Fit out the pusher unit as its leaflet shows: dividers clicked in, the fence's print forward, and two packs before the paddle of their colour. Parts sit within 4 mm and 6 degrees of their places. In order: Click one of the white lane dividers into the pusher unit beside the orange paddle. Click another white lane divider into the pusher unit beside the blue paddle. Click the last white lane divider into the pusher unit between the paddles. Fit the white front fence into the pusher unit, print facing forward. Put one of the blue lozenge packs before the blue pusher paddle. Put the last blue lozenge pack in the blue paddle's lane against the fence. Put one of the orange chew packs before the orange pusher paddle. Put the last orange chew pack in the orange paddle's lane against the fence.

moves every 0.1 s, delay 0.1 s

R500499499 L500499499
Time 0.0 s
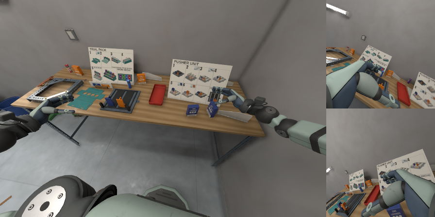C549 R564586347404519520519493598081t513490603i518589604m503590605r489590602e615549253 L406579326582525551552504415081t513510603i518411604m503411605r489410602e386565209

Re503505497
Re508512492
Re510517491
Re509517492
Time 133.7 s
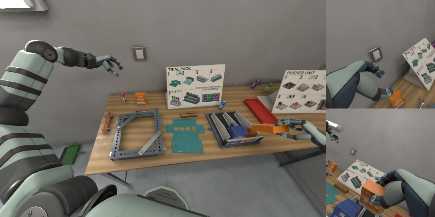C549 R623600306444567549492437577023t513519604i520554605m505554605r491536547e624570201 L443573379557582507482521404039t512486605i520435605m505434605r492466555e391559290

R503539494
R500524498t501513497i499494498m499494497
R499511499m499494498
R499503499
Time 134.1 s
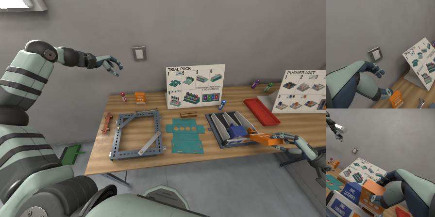C549 R626617302443563552492432573023t513519604i519554605m506554605r491536547e625574205 L443573379557582507482521404039t512486605i520435605m505434605r492466555e391558290

hold
hold
hold
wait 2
R499498500
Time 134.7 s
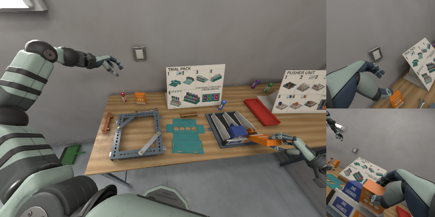C549 R626618302443563552492432573023t513519604i520554605m505554605r491536547e625575206 L443573379557582507482521404039t512486605i520435605m505434605r492466555e391559290

hold
R499498500
hold
hold
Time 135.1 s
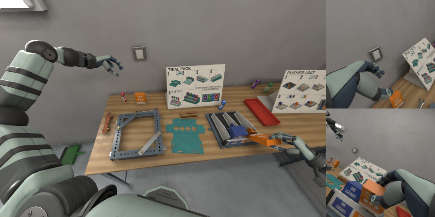C549 R626617303443563553492432573023t513519604i520554605m505554605r491536547e625575206 L443573379557582507482521404039t512486605i520435605m505434605r492466555e391559290

R500503501502501500500
R500506503
R499505509502500501500
R498502513500500501500
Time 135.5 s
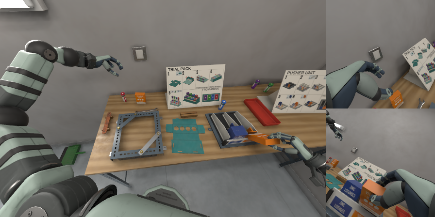C549 R627619304444562554493431572023t513519604i520554605m505554605r491536547e625576208 L443573379557582507482521404039t512486605i520435605m505434605r492466555e391559290

R498502514497500500500
R498502514494500499500t499514497
R498503516489500498500t499513497
R497502518484500498500
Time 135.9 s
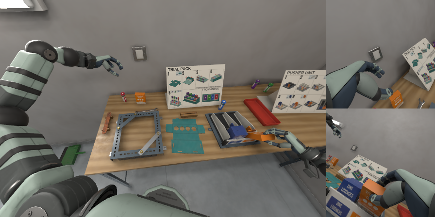C549 R626621310443566550492436576023t514519604i520555605m505554605r491536547e626577212 L443572379557582507482521404039t512486605i520435605m505434605r492466555e391559290

R497502518480500497500
R497501517478500497500t499515497i499492498m500493497
R498501517477500497500t499517496i499491498m500492497
R497502517476500497500t499518495m500492496
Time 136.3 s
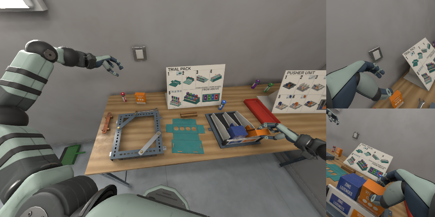C549 R625622318446579527490462592023t514519604i520555605m505554605r491536547e626576218 L443573379557582507482521404039t512486605i520435605m505434605r492466555e391559290

R497502514478500497500e496494545
R498501511481500497500i499491497
R498501506488500498500
R499499502495500499500
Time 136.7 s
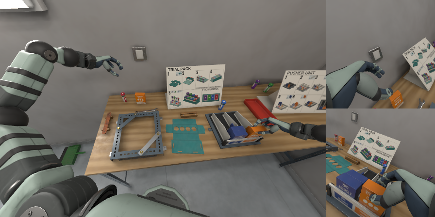C549 R624623322449586501489493599023t513519604i520554606m506554605r491536547e625572237 L443573379557582507482521404039t512486605i520435605m505434605r492466555e391559289

hold
hold
hold
hold
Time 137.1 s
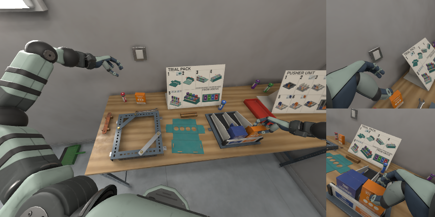C549 R624623323449586500489494599023t513519604i520554605m506554605r491536547e624572239 L443573379557582507482521404039t512486605i520435605m505434605r492466555e391559290

R500506500
R500512499
R500513498500500501500
R500511498t499512498i499495499m499495499
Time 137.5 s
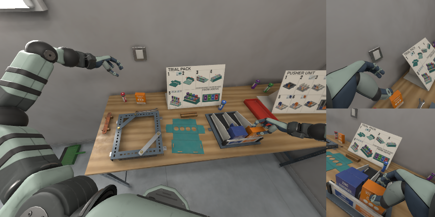C549 R625627322449586500489494599023t513519604i520554605m506554605r491536547e624573239 L443573379557582507482521404039t512486605i520435605m505434605r492466555e391559290

R499506499t500504500i500498500m500498500
Rt500499500i500501500m501500500
Rm500501500
Rm500501499
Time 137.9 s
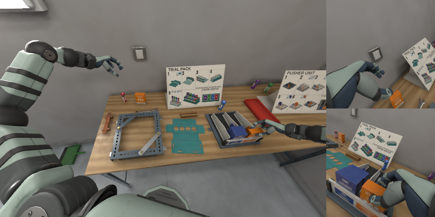C549 R625629322448586500489494599026t513517605i520555606m506554605r491536547e624574239 L443573379557582507482521404039t512486605i520435605m505434605r492466555e391559290

Rt500500499i500501500m500502500
Rt500498500i500503500m500504500
Rt500494500i500508500m500510500r500499502
Rt500494500i500509500m499513500r500499504
Rt500497500m499512500r500499504
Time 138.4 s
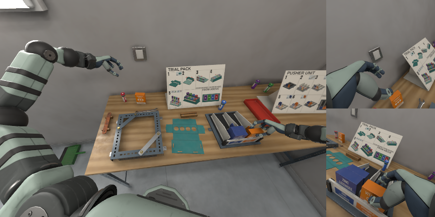C549 R625629322448586500489494599036t513513604i520560606m506561605r492536548e624574239 L443573379557582507482521404039t512486605i520435605m505434605r492466555e391559290

Rt500501500m500503500r500499505
Rr500499504
R500498499t500502500m500497500r500499504
R500492499
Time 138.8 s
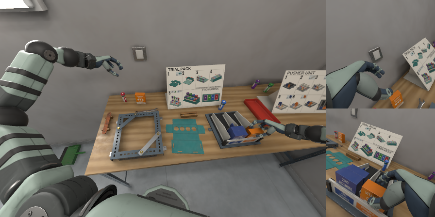C549 R625629322448586500489494599041t513512604i520565606m506567605r492534554e624574239 L443573379557582507482521404039t512486605i520435605m505434605r492466555e391559290

R499487498
R499485496
R499486492
R499492485
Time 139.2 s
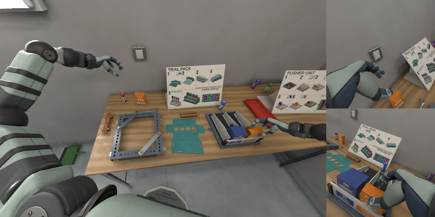C549 R625624321448586500489494599040t513513604i520565606m505566605r492534556e625573238 L443573379557582507482521404039t512486605i520435605m505434605r492466555e391559289

R498498480
R498504485
R499508494
R500509499
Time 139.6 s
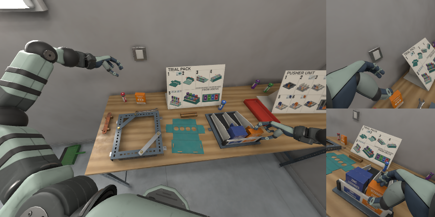C549 R624625316448586500489494599040t513513604i520565606m505566605r492534556e626573231 L443573379557582507482521404039t512486605i520435605m505434605r492466555e391559290

R500508500
R499505500
Rm500501501
Rm500501502
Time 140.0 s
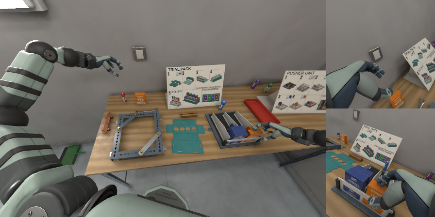C549 R624626316448586500489493599039t513513604i520565606m506564604r492534556e626573231 L443573379557582507482521404039t512486605i520435605m505434605r492466555e391559290

R500503498
R499501498m499502502 L501499500
R499489499m499502502 L504497505
R499473502500500500500m499502502 L507499512t500501500i500499500m500499500
R498457508502502500500m500501500 L510518518498499501500
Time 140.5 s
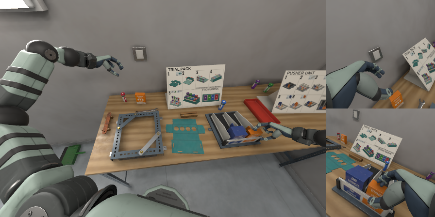C549 R624625316448586500489494599040t513513604i520565606m505565606r492534556e626573231 L443572380557582507482521404039t512486605i520435605m505434605r492466555e392558291

R495449513502505501500m500499499 L511541522496498501500t500502500i500498500
R492446517503509501500 L512554524494496501500t500503500i500497500m500498500
R491446520504513501500 L511557523493495502500t500502500i500499500m500499500
R492446521505516502500e500495501 L512557522493495502500t500504500i500496500m500496500
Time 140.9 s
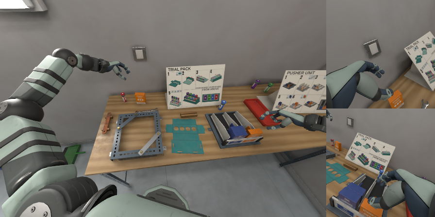C549 R622602323448585509500489599040t513513604i520565606m505565605r492534556e626566231 L449590390555583503486513402043t512488605i520433605m505433605r492466555e400562300

R492447521506516502500 L512557521493495502500t500501500i500499500m500499500
R492454520506514501500 L511552520494496501500t500504500i500496500m500496500
R493459519505511500500 L510545517495497501500t501501500i500499500m500499500
R494470514503507500500 L507533513496498501500t501503500i500497500m500497500
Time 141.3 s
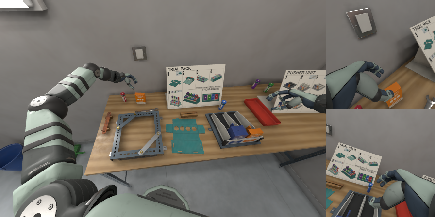C549 R619582332450583525520482596040t513513604i520565606m505565605r492534556e625563232 L453611399553585498491504400048t512491605i520430605m505431605r492466555e408566307

R495482509502504500500 L505519508
R498491504 L502508503t500502500
R499496500 L500502499
hold
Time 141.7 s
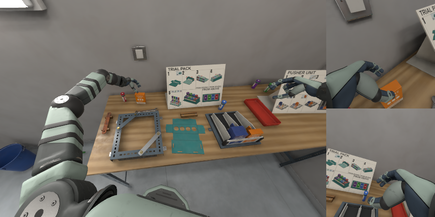C549 R618573337452582532527479594040t513513604i520565606m505565605r492534556e624560235 L456622403553585496493500400053t513493605i520428605m505428605r492466555e416570311

L500499499
hold
hold
hold
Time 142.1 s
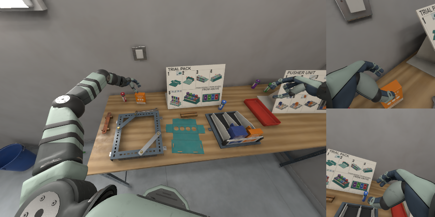C549 R618573337452582532527479594040t513513604i520565606m505565605r492534556e624560236 L456622403553585496493500400053t513493605i520428605m505428605r492466555e416570312

hold
L499499498
R499500497 L498499498
hold
hold
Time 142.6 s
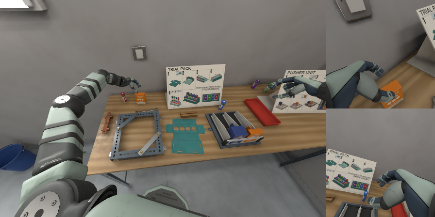C549 R618573337452582532527479594040t513513604i520565606m505565605r492534556e624560236 L456622403553585496493500400053t513493605i520428605m505428605r492466555e416570312

R499499499
hold
L500504498
L501513497500499500500
L501520497t500499500i499500500
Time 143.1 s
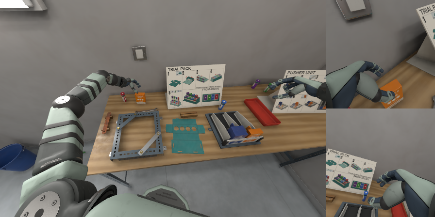C549 R618573337452582532527479594040t513513604i520565606m505565605r492534556e624560236 L456624403553585496493500400053t513494605i520428605m505428605r492466555e415572312

L501522497t500494500i499503500m500503500r500500499
L500520498t500499500i500501500m500501500r500500501
L500515498t500497500i500504500m500504500r500500501e506514503
L500510498t500496500i500505500m500505500e506512503
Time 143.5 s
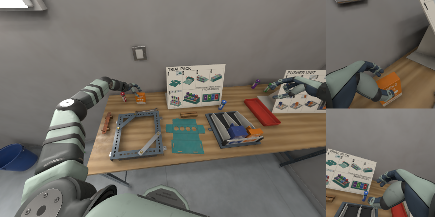C549 R618573337452582532527479594040t513513604i520565606m505565605r492534556e624560235 L456632403553585497494500400049t513491605i520429605m505429605r492466555e416575312

L500508498m500505500e505506502
L500504499t500496500i500505500m500505500r500500499
L500502498t500496500i500505500m500505500
L499500498t500496500i500505500m500505500
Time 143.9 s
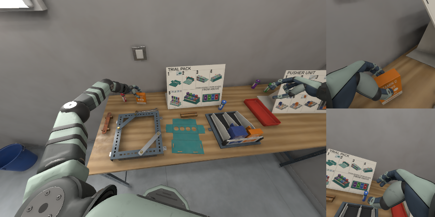C549 R618573337452582532527479594040t513513604i520565606m505565605r492534556e624560235 L456635403553585497493500400039t513486605i520435605m505435605r492466556e417578312

Lt500496500i500505500m500505500
Lt500496500i500505500m500505500
Lt500496500i500505500m500505500
Lt500495500i500505500m500505500
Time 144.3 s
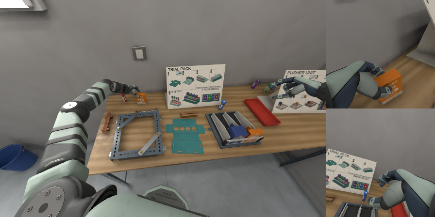C549 R618573337452582532527479594040t513513604i520565606m505565605r492534556e624560235 L456635403553585497494500400028t513482605i520441605m505441605r492466555e417578312

Lt499500500i500505500m500501500
Lt500497499i500502499m500502499
Lt500489498i500504499m500505498r500500499
Lt501482495i499506498m500507497r500500497
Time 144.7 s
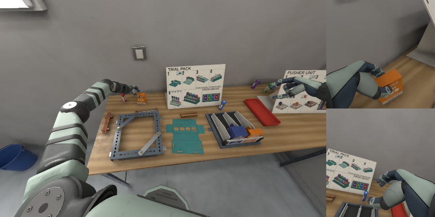C549 R618573337452582532527479594040t513513604i520565606m505565605r492534556e624560235 L456635403553585497494500400026t513482605i520444605m505443605r492466555e417578312

Lt502481495i499507498m500508497
Li499509498m499509497
L501491497r500500498
L504476493r500500498
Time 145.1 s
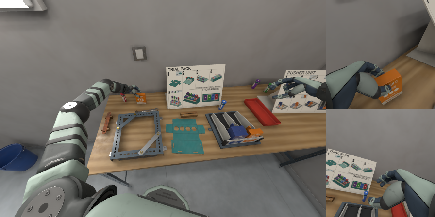C549 R618573337452582532527479594040t513513604i520565606m505565605r492534556e624560235 L456635402553585496494500400023t513479604i520444605m505444605r492466552e417578312

L510468484502500499500i499509497m500509497r500500498
L518468472505501499500
L524471464508502499500r500500498e469500478
L528474458513503499500
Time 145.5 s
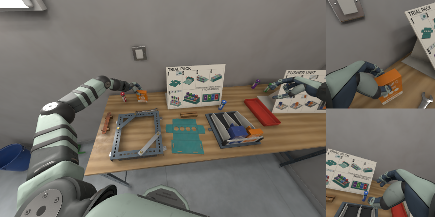C549 R618573337452582532527479594040t513513604i520565606m505565605r492534556e624560235 L462623394553585501493505400023t513480604i520445605m505444605r492466550e407574307

L531477453517504498500
L534480449519505497500r500499499
L537481447519505497500
L535483449517504497500
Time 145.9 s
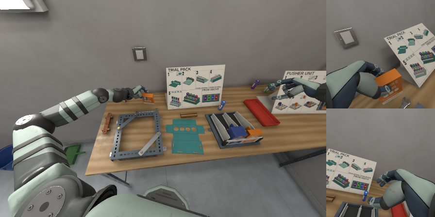C549 R618574337452582532527479594040t513513604i520565606m505565605r492534556e624561235 L476614375556580519488531406023t513480604i520445605m505444605r492466548e394576295

L532486453515504497500r500499499
L524491465510503497500
L516494476505502498500
L508497487502501499500
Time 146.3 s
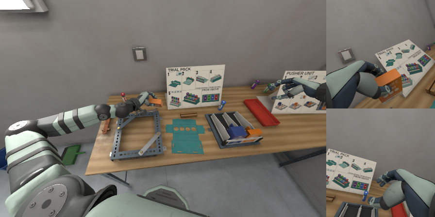C549 R618574337452582532527479594040t513513604i520565606m505565605r492534556e624561236 L489608357561573531486549414023t513480604i520445605m505444605r492464547e390578291

hold
hold
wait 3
L499500500
hold
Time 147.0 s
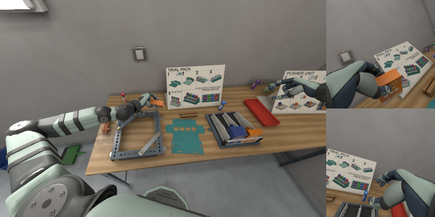C549 R618574337452582532527479594040t513513604i520565606m505565605r492534556e624561236 L490608356561573531486549414023t513480604i520445605m505444605r492464547e390579291

hold
L500499499
hold
hold
B499497501
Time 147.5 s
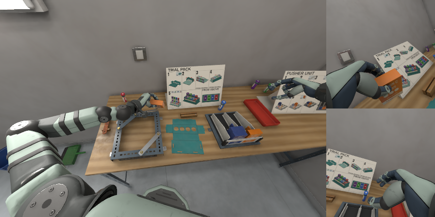C549 R618574337452582532527479594040t513513604i520565606m505565605r492534556e624561236 L490608356561573531486549414023t513480604i520445605m505444605r492464547e390579291

B497491504
B495483507
B492476509
B489469512
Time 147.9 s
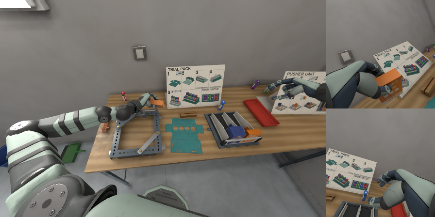C549 R618574337453582532527479594040t513513604i520565606m505565605r492534556e624561235 L490609356561573531486549414023t513480604i520445605m505444605r492464547e391579291

B487462515
B486456518
B485450520
B483446522
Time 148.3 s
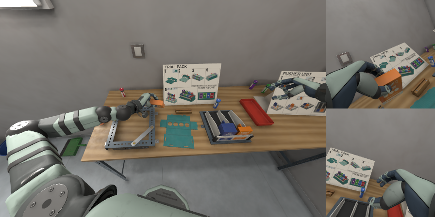C549 R618574337452582532527479594040t513513604i520565606m505565605r492534556e625561235 L490608356561573531486549414023t513480604i520445605m505444605r492464547e391579291

B481442523
B481439524
B480436526
B480435526
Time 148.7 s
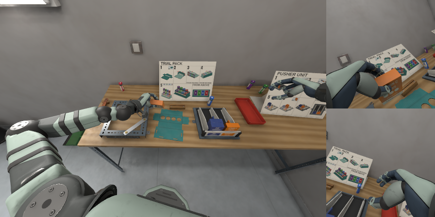C549 R618574337452582532527479594040t513513604i520565606m505565605r492534556e621561236 L490608356561573531486549414023t513480604i520445605m505444605r492464547e388579294

B479434526
B479434526
B480435526
B481438525
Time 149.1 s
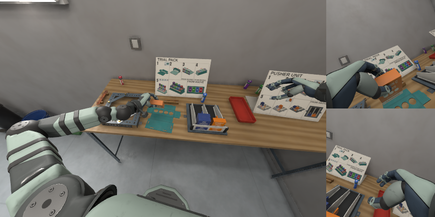C549 R618574337452582532527479594040t513513604i520565606m505565605r492534556e624561236 L490608356561573532486549414023t513480604i520445605m505444605r492464547e390579291

B481441524
B483445522
B484450520
B486455518
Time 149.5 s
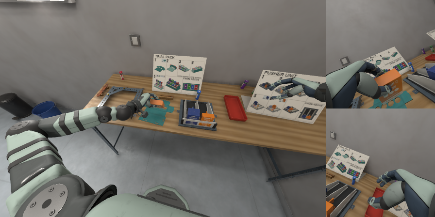C549 R618574337452582532527479594040t513513604i520565606m505565605r492534556e621561237 L490608356561573532486549414023t513480604i520445605m505444605r492464547e388579294

B487462516
B489468513
B492475510
B494481507
